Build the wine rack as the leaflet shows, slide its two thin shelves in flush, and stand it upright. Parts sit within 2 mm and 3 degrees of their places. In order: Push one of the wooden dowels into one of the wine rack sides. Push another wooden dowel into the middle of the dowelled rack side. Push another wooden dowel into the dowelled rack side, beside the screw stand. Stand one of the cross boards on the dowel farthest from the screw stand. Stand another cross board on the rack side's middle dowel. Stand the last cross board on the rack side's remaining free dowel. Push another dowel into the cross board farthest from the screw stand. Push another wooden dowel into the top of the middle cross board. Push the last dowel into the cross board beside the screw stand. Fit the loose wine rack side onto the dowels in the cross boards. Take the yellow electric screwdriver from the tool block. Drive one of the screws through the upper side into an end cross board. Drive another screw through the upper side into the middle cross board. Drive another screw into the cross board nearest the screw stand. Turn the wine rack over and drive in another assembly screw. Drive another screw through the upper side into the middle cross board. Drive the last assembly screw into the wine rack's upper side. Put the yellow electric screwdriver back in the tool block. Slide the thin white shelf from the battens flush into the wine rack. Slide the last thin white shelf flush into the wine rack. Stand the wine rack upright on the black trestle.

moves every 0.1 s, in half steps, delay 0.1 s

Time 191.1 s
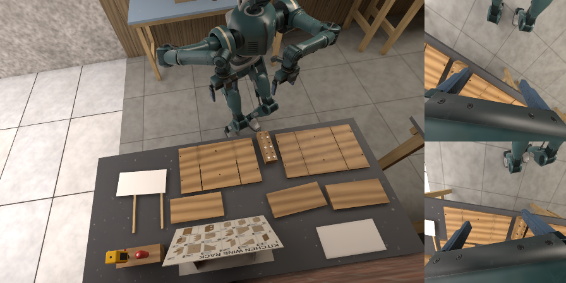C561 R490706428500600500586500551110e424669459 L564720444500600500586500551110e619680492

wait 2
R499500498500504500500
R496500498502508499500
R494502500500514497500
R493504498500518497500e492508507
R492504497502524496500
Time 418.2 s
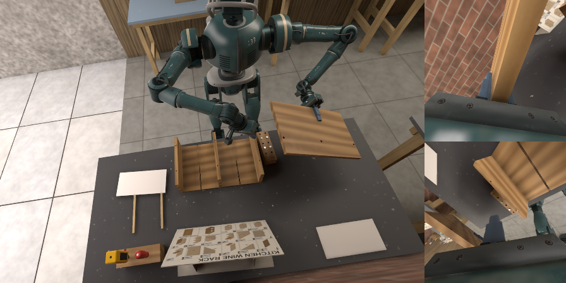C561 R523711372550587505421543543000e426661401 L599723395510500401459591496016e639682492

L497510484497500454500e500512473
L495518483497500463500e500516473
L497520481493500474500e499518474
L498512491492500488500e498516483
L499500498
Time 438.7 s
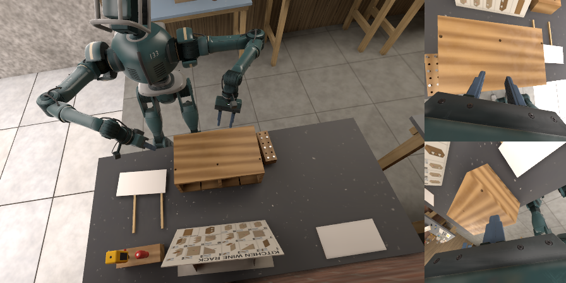C561 R411711361549587506419543541000e316661390 L489711387482589457402486513044e529672480

L498476537543482491500
L499474535537484491500
L499472533530484489500
L501472528528486489500
L501474526523490490500
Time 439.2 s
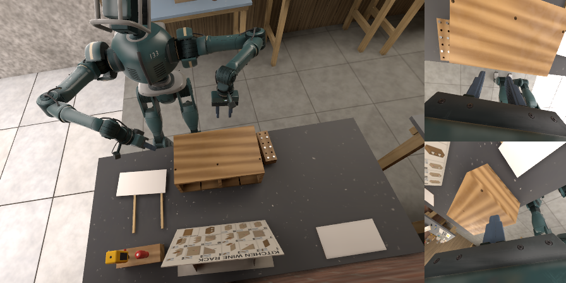C561 R412711361549587506419543541000e316661390 L488704396494599487401493493044e527663469

L502478520517492493500
L500484516513494494500
L501490510509496495500
L501494504
hold
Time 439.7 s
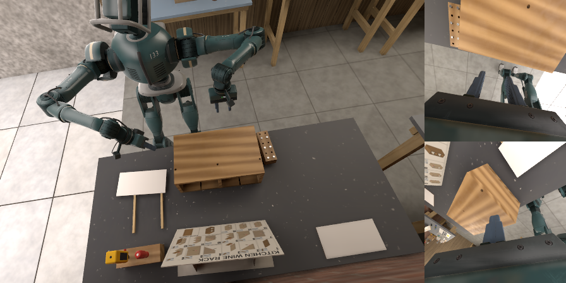C561 R411711361549587506419543541000e316661390 L489700400500600500401500487044e526658464

L500500500
hold
hold
R483492502498496501500
R460486503497492503510
R428486502495488504508
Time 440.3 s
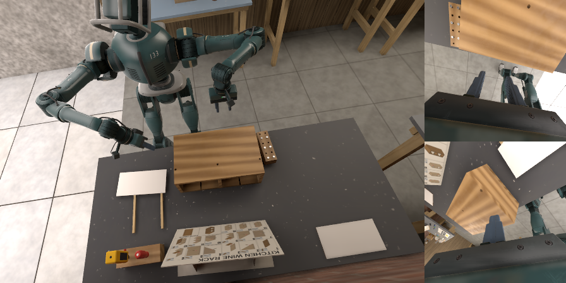C561 R409710361548587506418543539000e315661390 L489700400500600500401500487044e526658464

R403494505495482507511
R391498506494480508500
R389500504494478508509e431502537
R389500504494478508500e438498538
R389500504495478510504
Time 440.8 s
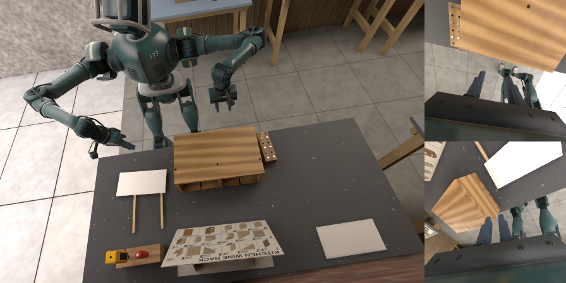C561 R384708362542590509411539523015e298662397 L489700400500600500401500487044e526658464

R391500506495480510500
R392498504494480508505
R389498504494478508500
R389498504494478508504
R391500503494480508500
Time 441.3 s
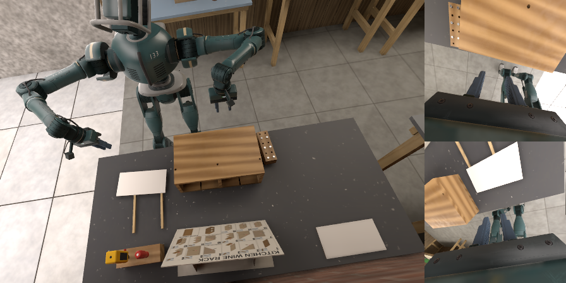C561 R355708363534594511406533503028e283663409 L489700400500600500401500487044e526658464

R391500503494480508505
R391500503495480510500e466502543
R391500503495480510504
R391500503494478508500
R391500503494478508505
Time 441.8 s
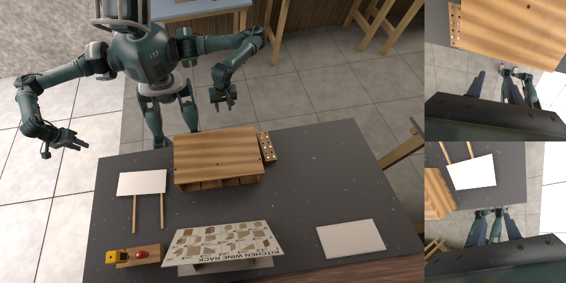C561 R326708363525596511405526484037e274665420 L489700400500600500401500487044e526658464

R391500503492480509500
R389498504492480509504
R391498503494478508500
R391498503494478508504
R391500503494480508500
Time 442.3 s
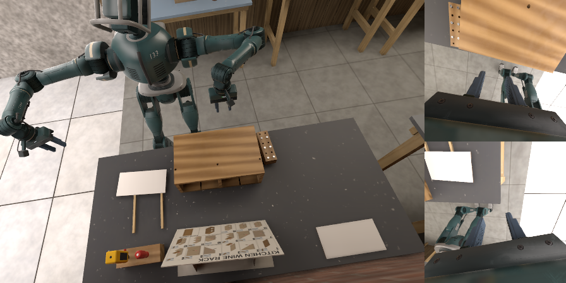C561 R298707364517598509408519465050e268668430 L489700400500600500401500487044e526658464

R391500503494480511505
R391500503494478511500
R389498501492478509504
R389498501494480508500
R391500503494480508505
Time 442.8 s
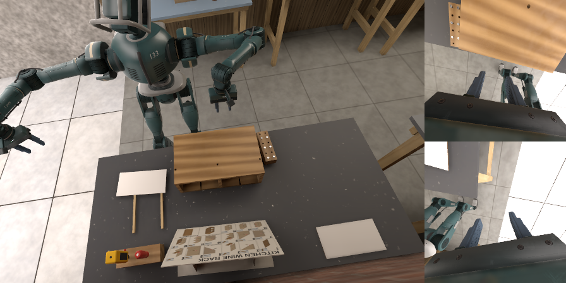C561 R269707364508600505415509447059e265669435 L489700400500600500401500487044e526658464

R391500503492478509500e500492503
R394498500492478509500
R411496501494482508500
R432500501495488507500
R463500498498492504500
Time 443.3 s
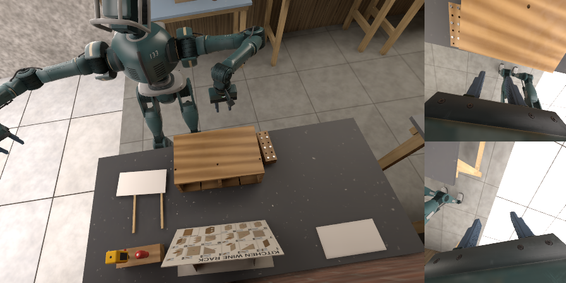C561 R243706365501600501425501434064e266668435 L489700400500600500401500487044e526658464

R487500498500496503503
hold
hold
hold
hold
B500499502
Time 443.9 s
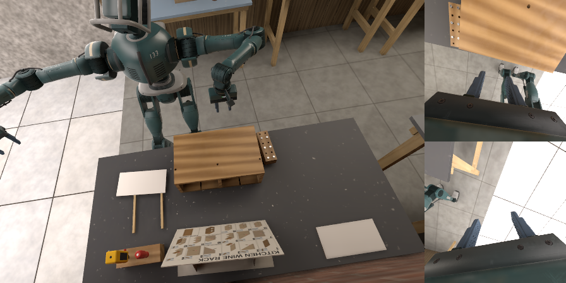C561 R240706365500600500427500432067e266668434 L489700400500600500401500487044e526658464

B501497509
B503495519
B504492529
B505489539
B507486548
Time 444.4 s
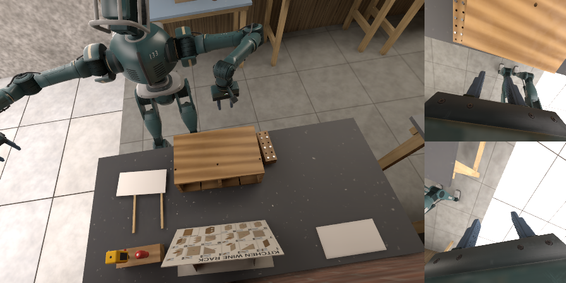C561 R245706354500600500431500427067e267668427 L491700405500600500402500481044e525658469

R500500500 B508485556
B509483563
B510481570
B512479575
B512479579
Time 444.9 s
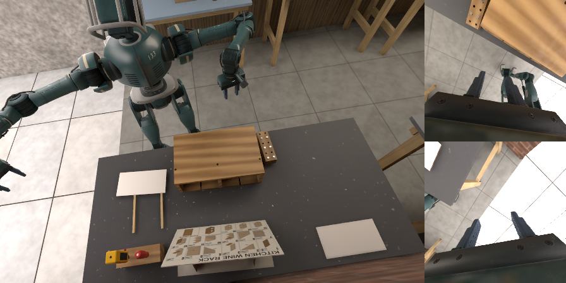C561 R270706318500600500449500414067e274668396 L498700422500600500409500460044e517658491

B512478583
B512478584
B513477584
B513477583
B512478581
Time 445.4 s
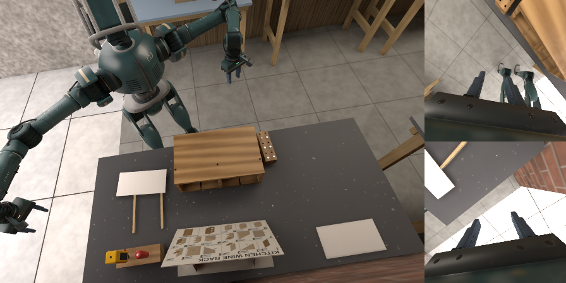C561 R314706281500600500477500403067e295668356 L502700448500600500425500434044e500658519

B512479578
B511481573
B510482567
B508484560
B507486552
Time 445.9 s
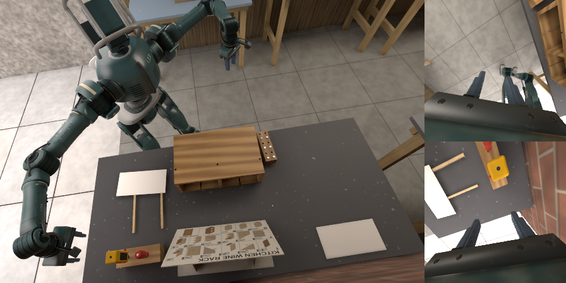C561 R358706260499600500501500400067e324668326 L499700468500600500443500418044e477658539

B506488543
B505490534
B503493524
B502496514
hold
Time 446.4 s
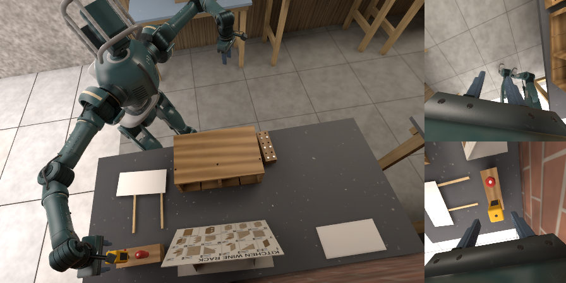C561 R386706254499600500516500401067e343668314 L494700480500600500456500410044e462658547

hold
hold
hold
hold
R483530502500502500500
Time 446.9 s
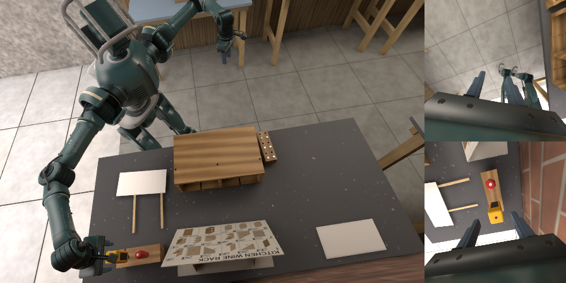C561 R387706254500600500517500401067e344668313 L494700481500600500456500410044e461658547

R469554504500504500500
R470544502
hold
R501500502500500500500
hold
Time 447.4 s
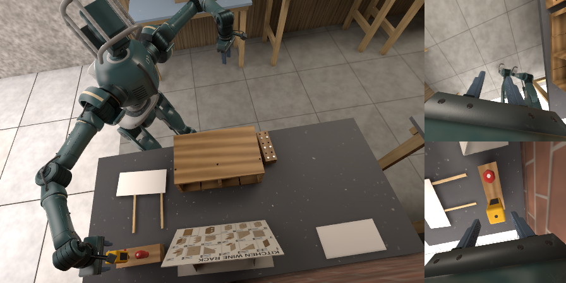C561 R382714254500600500515500401067e338671314 L494699481500600500456500410044e461658547

hold
hold
R499512498
R496528495
R493548495502502499500
R496564495
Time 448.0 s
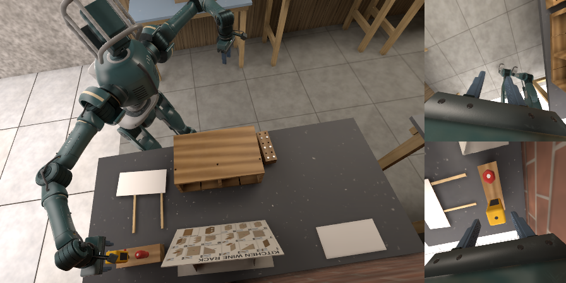C561 R382716254499600500515500401067e338671314 L494700481500600500456500410044e461658547

R499574498
R500574500
R500564500
R500550500
R500532500
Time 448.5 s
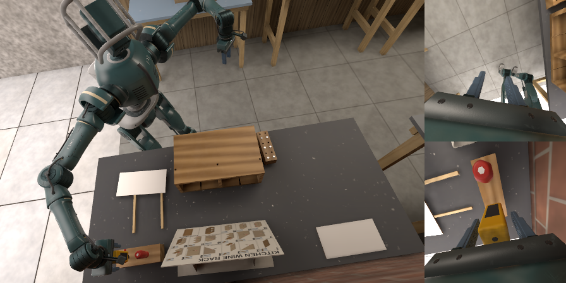C561 R382734253500600501514501401067e338674314 L494700481500600500456500410044e461658547

R500518500
R500508500
hold
hold
hold
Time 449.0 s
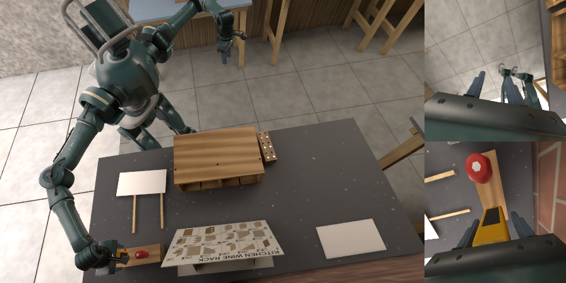C561 R382739253500600501514501401067e338675314 L494700481500600500456500410044e461658547

hold
hold
R498498501
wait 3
R501500502498500501460
R500500500498500501460
R500500500500500500460
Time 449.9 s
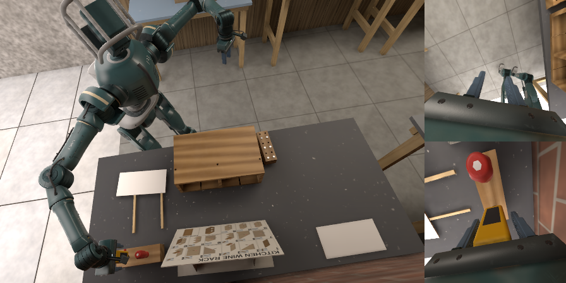C561 R381739254500600501514501401067e338675315 L494700481500600500456500410044e461658547

R500500500500500500460
R500500500500500500460
R500500500500500500490
R502500499500500500490
R502500499500500500490
